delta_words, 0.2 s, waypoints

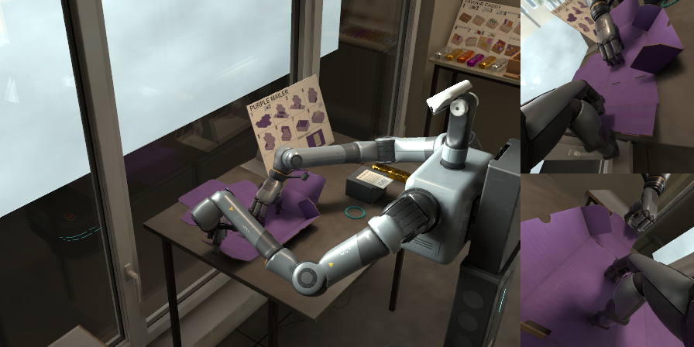R 27 1245 1728, -2 100 0, -67 -1 -74, 74, tips 15 0 123, 28 91 125, 6 89 124, -17 92 121. L -130 1207 1521, -1 100 1, -14 1 -99, 13, tips 16 -14 108, 25 -42 64, 6 -44 75, -13 -40 67. Camera 1263, 0 53 85, 100 0 0

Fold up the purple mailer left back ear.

R right 3 down 22 away 1 tipright 1 close 2t502504501i500500500m500501501r500500500 L right 12 up 29 away 19 tipright 1 close 2t501499499i500500500m500500500r500500501
